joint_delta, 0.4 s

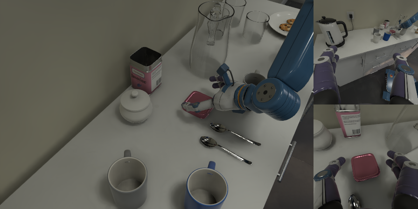R joints 154 61 128 41 80 33, 474 -527 905, 37 -73 -58, -85 -51 11, 99, tips 0 -58 146, 12 58 147, -12 58 147. L joints 143 41 66 38 -81 -15, 629 334 1126, 31 -88 -36, -94 -34 3, 126, tips 0 75 145, 12 -74 147, -12 -74 147. Torso joints 653. Camera 697 -30 1436, -13 -66 -74, -98 19 1

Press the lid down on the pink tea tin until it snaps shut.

R436508493430477532477t500509500i500481500m500483500 L501500502500502500500
